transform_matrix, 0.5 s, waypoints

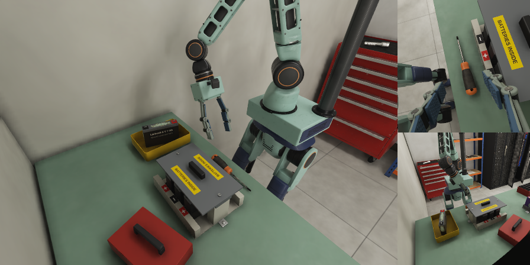R 337 -6 163, -3 47 -88, 100 6 0, 71. Base. Camera 747 485 636, -44 -66 -61, -83 55 0
matrix: -0.052 0.998 -0.025 0.337 0.883 0.058 0.465 -0.006 0.466 0.002 -0.885 0.163; gripper: 0.071
base: 0.000 0.000 0.000

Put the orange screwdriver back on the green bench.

matrix: -0.051 0.998 -0.032 0.338 0.882 0.060 0.468 -0.026 0.469 -0.004 -0.883 0.220; gripper: 0.138
